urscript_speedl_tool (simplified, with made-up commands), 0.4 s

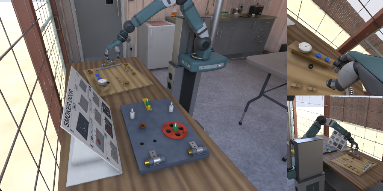R -200 426 1138, 0 100 0, -99 0 -12, 32, tips 15 23 124, 24 70 126, 6 70 125. Base. Camera 581, 1 53 85, 100 -1 0

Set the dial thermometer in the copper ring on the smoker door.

speedl(in_tool([0.169, 0.088, 0.046, 0.00, 0.00, -0.25]), a=5)
rq_move(82)
set_thumb([0.000, -0.030, 0.000])
set_index([0.000, 0.030, 0.000])
set_middle([0.000, 0.030, 0.000])
set_base([0.000, 0.000, 0.000])
